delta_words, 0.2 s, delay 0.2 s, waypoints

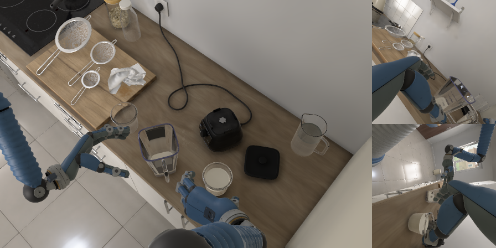R 43 1169 379, 20 74 64, -95 0 30, 132, tips 26 -5 198, 37 154 200, 7 154 200, -22 154 194. L -269 1180 547, 95 31 7, 7 0 -100, 144, tips 26 10 198, 37 -160 200, 7 -160 200, -22 -160 194. Camera 1326, -3 87 49, 100 4 0

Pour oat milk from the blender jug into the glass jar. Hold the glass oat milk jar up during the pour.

R right 1 ccw 1 open 1t500500500i500500500m500500500r500500500 L right 0 tipaway 0 close 1t500500500i500500500m500500500r500500500
